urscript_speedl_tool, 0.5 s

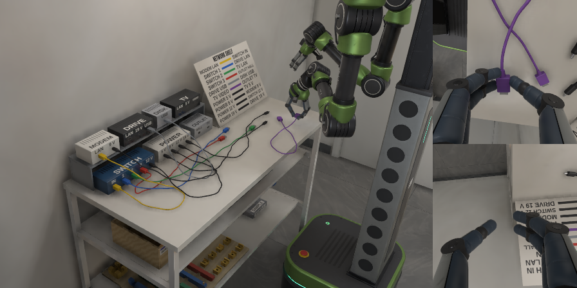R 409 794 2080, -36 90 26, -58 0 -82, 25, tips 0 -21 146, 12 20 146, -12 21 147. L 387 925 1815, 3 100 7, -89 0 47, 12, tips 0 14 144, 12 -13 145, -12 -17 147. Base. Camera 1764, 2 51 86, 100 -3 0

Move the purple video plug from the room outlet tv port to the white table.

speedl(in_tool([0.000, -0.001, 0.001, 0.00, 0.00, 0.00]), a=5) # right
rq_move(205) # right
set_thumb([0.000, 0.000, 0.000]) # right
set_index([0.000, 0.000, 0.000]) # right
set_middle([0.000, 0.000, 0.000]) # right
speedl(in_tool([-0.052, -0.023, 0.068, 0.01, 0.01, 0.15]), a=5) # left
rq_move(255) # left
set_thumb([0.000, 0.004, 0.003]) # left
set_index([0.000, -0.005, 0.002]) # left
set_middle([0.000, -0.004, 0.002]) # left
set_base([0.000, 0.000, 0.000])
